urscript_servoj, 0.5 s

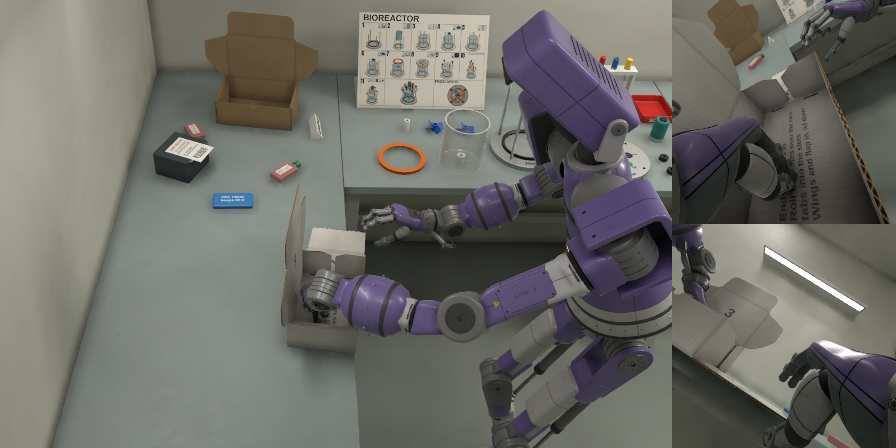R joints -3 28 -5 87 21 34 6, 427 -296 819, 85 11 -51, 51 6 86, 61, tips 15 9 124, 24 85 125, 6 85 125, -10 40 66. L joints 71 6 -50 45 68 -63 -57, 569 -6 816, -2 6 -100, -24 97 6, 0, tips 15 -42 123, 24 -47 124, 5 -46 123, -10 -43 56. Torso joints 480. Base. Camera 624 1122 2137, -5 -74 -67, -100 3 4
servoj([-0.0535, 0.4964, -0.0855, 1.5238, 0.3594, 0.5919, 0.1040]) # right
rq_move(92) # right
set_thumb([0.015, 0.009, 0.124]) # right
set_index([0.024, 0.085, 0.125]) # right
set_middle([0.006, 0.085, 0.125]) # right
set_ring([-0.010, 0.040, 0.066]) # right
servoj([1.2466, 0.1053, -0.8657, 0.7853, 1.1883, -1.1026, -0.9923]) # left
rq_move(255) # left
set_thumb([0.015, -0.042, 0.123]) # left
set_index([0.024, -0.047, 0.124]) # left
set_middle([0.005, -0.046, 0.123]) # left
set_ring([-0.010, -0.043, 0.056]) # left
set_torso([0.480])
set_base([0.000, 0.000, 0.0000])

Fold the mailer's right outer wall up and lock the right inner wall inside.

servoj([0.0655, 0.4980, -0.1011, 1.4750, 0.3628, 0.5225, 0.1173]) # right
set_thumb([0.015, 0.008, 0.124]) # right
set_middle([0.006, 0.086, 0.125]) # right
servoj([1.2434, 0.0974, -0.8669, 0.7568, 1.1857, -1.0872, -1.0116]) # left
set_thumb([0.018, -0.060, 0.116]) # left
set_index([0.021, -0.041, 0.121]) # left
set_middle([0.005, -0.041, 0.121]) # left
